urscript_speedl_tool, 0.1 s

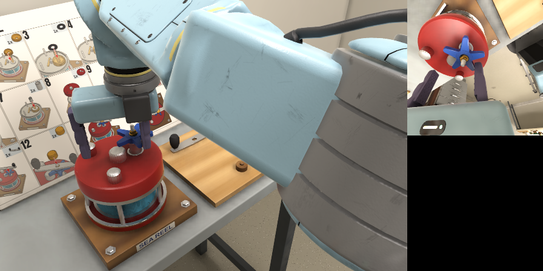R -93 300 398, 0 100 1, 97 0 25, 72. Camera 449, -1 59 81, 100 1 0

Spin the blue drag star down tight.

speedl(in_tool([0.005, -0.087, -0.007, 0.00, 0.00, 0.00]), a=5)
rq_move(0)
